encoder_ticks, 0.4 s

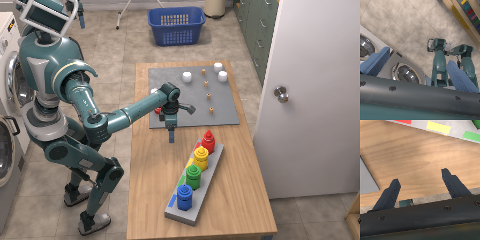R joints 68 103 -65 108 -85 93 35, 306 -525 962, -1 -1 -100, -48 -87 2, 81. L joints 132 87 -99 126 -68 115 -136, 286 366 1077, 1 0 -100, 0 -100 0, 110. Torso joints 354. Base. Camera -250 -1434 2017, 40 61 -68, 83 -55 0
2826,3214,1310,3274,1079,3105,2450,81,3552,3041,924,3480,1278,3356,495,110,354,0,0,2048

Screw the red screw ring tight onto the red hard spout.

2795,3085,1323,3371,1034,3093,2461,81,3552,3041,924,3480,1278,3356,495,110,354,0,0,2048
